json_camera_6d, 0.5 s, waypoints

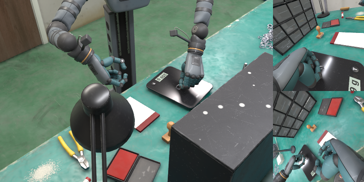R -31 -66 1037, 87 -7 49, 12 99 -6, 4, tips 17 33 106, 18 61 108, 6 43 74, -10 40 66, -21 39 59. L 169 -15 1170, -32 76 57, -6 -62 78, 0, tips 17 -41 105, 19 -53 108, 6 -44 68, -10 -41 61, -21 -40 55. Camera 1581, -3 -75 -66
{"right": {"position": [-0.031, -0.066, 1.037], "rotation": [0.479, -0.113, -0.870, 0.118, 0.991, -0.064], "gripper": 0.004, "thumb": [0.017, 0.033, 0.106], "index": [0.018, 0.061, 0.108], "middle": [0.006, 0.043, 0.074], "ring": [-0.010, 0.040, 0.066], "little": [-0.021, 0.039, 0.059]}, "left": {"position": [0.169, -0.015, 1.170], "rotation": [-0.945, -0.216, -0.246, -0.063, -0.617, 0.784], "gripper": 0.000, "thumb": [0.017, -0.041, 0.105], "index": [0.019, -0.053, 0.108], "middle": [0.006, -0.044, 0.068], "ring": [-0.010, -0.041, 0.061], "little": [-0.021, -0.040, 0.055]}}

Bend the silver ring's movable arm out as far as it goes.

{"right": {"position": [-0.021, -0.068, 1.043], "rotation": [0.392, -0.127, -0.911, 0.145, 0.987, -0.075], "gripper": 0.004, "thumb": [0.018, 0.033, 0.107], "index": [0.019, 0.060, 0.108], "middle": [0.006, 0.043, 0.074], "ring": [-0.010, 0.040, 0.066], "little": [-0.021, 0.039, 0.060]}, "left": {"position": [0.169, -0.023, 1.164], "rotation": [-0.945, -0.213, -0.246, -0.064, -0.619, 0.783], "gripper": 0.000, "thumb": [0.019, -0.043, 0.104], "index": [0.020, -0.050, 0.105], "middle": [0.006, -0.043, 0.069], "ring": [-0.010, -0.040, 0.061], "little": [-0.021, -0.040, 0.055]}}
